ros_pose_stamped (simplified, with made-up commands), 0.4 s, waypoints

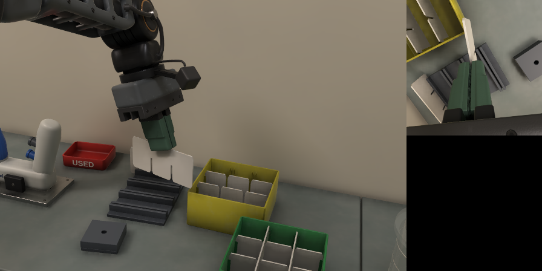R 503 82 143, 4 -34 -94, -99 -11 0, 1. Base. Camera 27 -390 467, 70 57 -42, 65 -76 4
pose: {position: {x: 0.5030, y: 0.0817, z: 0.1428}, orientation: {x: 0.735, y: -0.655, z: 0.130, w: 0.117}}
gripper: {position: 0.0006}
base: {forward: 0.0000, left: 0.0000, turn_left: 0.000}

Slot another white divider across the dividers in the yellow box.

pose: {position: {x: 0.5353, y: 0.0377, z: 0.1482}, orientation: {x: 0.541, y: -0.822, z: 0.098, w: 0.149}}
gripper: {position: 0.0002}
